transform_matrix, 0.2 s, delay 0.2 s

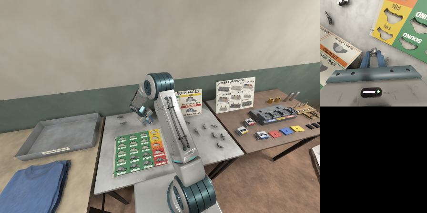R 578 65 88, 4 -40 -92, -42 82 -38, 20. Base. Camera 4 130 787, 71 -18 -68, -24 -97 0
matrix: -0.907 -0.420 0.040 0.578 -0.400 0.825 -0.400 0.065 0.135 -0.378 -0.916 0.088; gripper: 0.020
base: 0.000 0.000 0.000

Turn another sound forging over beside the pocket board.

matrix: -0.801 -0.574 -0.170 0.543 -0.421 0.742 -0.522 0.015 0.425 -0.347 -0.836 0.088; gripper: 0.018
